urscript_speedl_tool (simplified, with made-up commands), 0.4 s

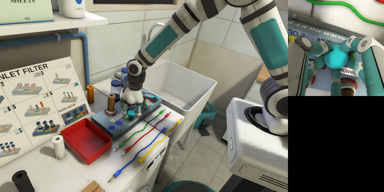R 15 538 620, 0 100 0, -96 0 -27, 36, tips 0 -25 146, 24 -8 146, 15 22 146, -16 21 146, -25 -8 146. Base. Camera 599, 8 57 82, 99 -14 0

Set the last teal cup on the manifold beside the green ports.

speedl(in_tool([0.000, -0.001, 0.008, 0.00, 0.00, 0.00]), a=5)
rq_move(194)
set_thumb([0.000, -0.040, 0.020])
set_index([0.054, -0.017, 0.030])
set_middle([0.041, 0.047, 0.034])
set_ring([-0.041, 0.049, 0.033])
set_little([-0.055, -0.015, 0.030])
set_base([0.000, 0.000, 0.000])
